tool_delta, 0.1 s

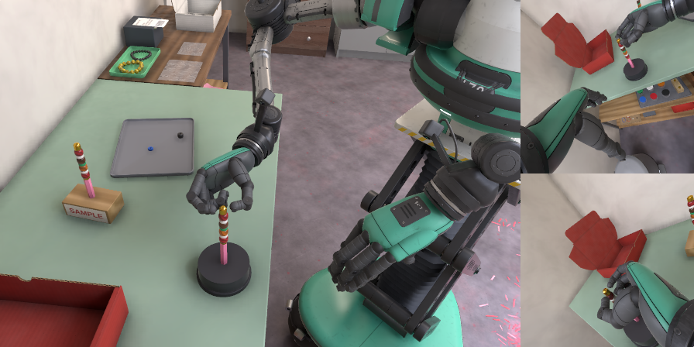R -35 459 447, 17 25 -95, -98 0 -17, 10, tips 18 29 106, 18 65 108, 6 43 73, -10 40 66, -22 40 57. L 187 471 371, -1 100 0, 97 1 23, 96, tips 15 12 123, 21 -106 124, 4 -106 125, -13 -107 122, -28 -104 102. Camera 617, 3 64 77, 100 -5 0

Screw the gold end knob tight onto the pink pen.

R500500500500500500501i500500499m500500500r500500500l500500501 L500500500
